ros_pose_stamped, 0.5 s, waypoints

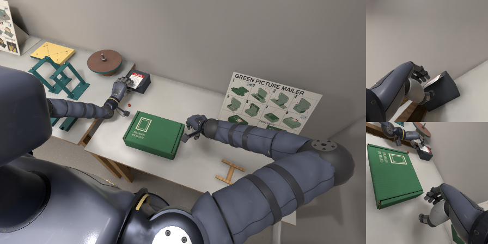R 477 -170 156, 1 0 -100, 75 66 0, 41, tips 15 19 125, 21 75 125, 4 75 125, -13 76 121, -28 78 109. L 692 269 77, 85 -3 -53, -53 3 -85, 32, tips 15 -23 124, 21 -71 125, 4 -70 125, -12 -72 122, -28 -74 109. Base. Camera 81 -221 885, 51 13 -85, 32 -95 4
right_pose: {position: {x: 0.4770, y: -0.1697, z: 0.1560}, orientation: {x: 0.410, y: 0.912, z: 0.000, w: 0.004}}
right_gripper: {position: 0.0413}
right_thumb: {thumb_x: 0.0153, thumb_y: 0.0189, thumb_z: 0.1246}
right_index: {index_x: 0.0210, index_y: 0.0752, index_z: 0.1253}
right_middle: {middle_x: 0.0042, middle_y: 0.0752, middle_z: 0.1251}
right_ring: {ring_x: -0.0127, ring_y: 0.0756, ring_z: 0.1215}
right_little: {little_x: -0.0279, little_y: 0.0781, little_z: 0.1091}
left_pose: {position: {x: 0.6920, y: 0.2695, z: 0.0773}, orientation: {x: -0.604, y: 0.632, z: -0.350, w: 0.337}}
left_gripper: {position: 0.0325}
left_thumb: {thumb_x: 0.0147, thumb_y: -0.0231, thumb_z: 0.1241}
left_index: {index_x: 0.0212, index_y: -0.0706, index_z: 0.1251}
left_middle: {middle_x: 0.0042, middle_y: -0.0705, middle_z: 0.1252}
left_ring: {ring_x: -0.0124, ring_y: -0.0716, ring_z: 0.1217}
left_little: {little_x: -0.0276, little_y: -0.0739, little_z: 0.1092}
base: {forward: 0.0000, left: 0.0000, turn_left: 0.000}

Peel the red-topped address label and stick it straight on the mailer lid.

right_pose: {position: {x: 0.4769, y: -0.1696, z: 0.1560}, orientation: {x: 0.410, y: 0.912, z: 0.000, w: 0.004}}
right_gripper: {position: 0.0418}
right_thumb: {thumb_x: 0.0155, thumb_y: 0.0186, thumb_z: 0.1246}
right_index: {index_x: 0.0210, index_y: 0.0754, index_z: 0.1258}
right_middle: {middle_x: 0.0042, middle_y: 0.0757, middle_z: 0.1255}
right_ring: {ring_x: -0.0127, ring_y: 0.0754, ring_z: 0.1214}
right_little: {little_x: -0.0278, little_y: 0.0786, little_z: 0.1091}
left_pose: {position: {x: 0.6912, y: 0.2703, z: 0.0781}, orientation: {x: -0.604, y: 0.632, z: -0.350, w: 0.337}}
left_gripper: {position: 0.0230}
left_thumb: {thumb_x: 0.0147, thumb_y: -0.0276, thumb_z: 0.1241}
left_index: {index_x: 0.0212, index_y: -0.0671, index_z: 0.1251}
left_middle: {middle_x: 0.0042, middle_y: -0.0651, middle_z: 0.1253}
left_ring: {ring_x: -0.0124, ring_y: -0.0661, ring_z: 0.1217}
left_little: {little_x: -0.0277, little_y: -0.0684, little_z: 0.1092}
base: {forward: 0.0001, left: 0.0000, turn_left: 0.000}
